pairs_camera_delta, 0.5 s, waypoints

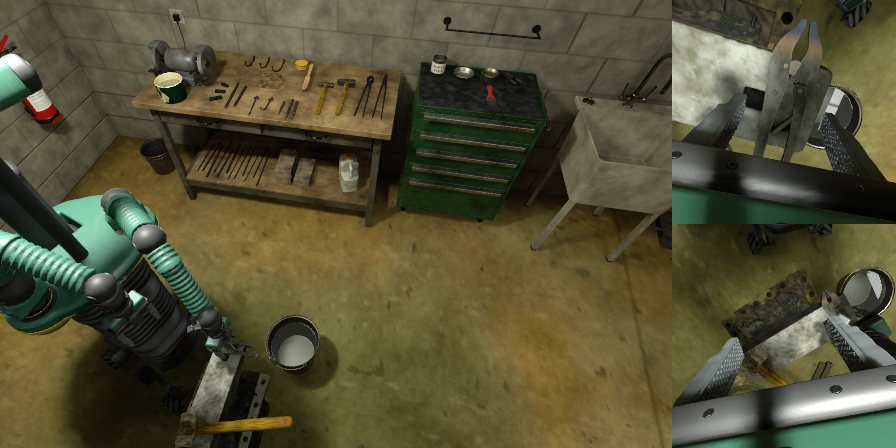R -593 321 1148, -1 61 79, 51 -68 53, 92. L -426 465 1445, -1 61 80, 12 -79 60, 80. Base. Camera 1467, 1 -61 -79

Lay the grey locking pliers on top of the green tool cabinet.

R: position x=+0 y=+0 z=+0 rotation rx=+0.1 ry=+0.0 rz=+0.0 | L: position x=+0 y=+3 z=+3 rotation rx=-0.4 ry=+0.2 rz=-0.1 | base forward=+0 left=+0 turn_left=+0.0
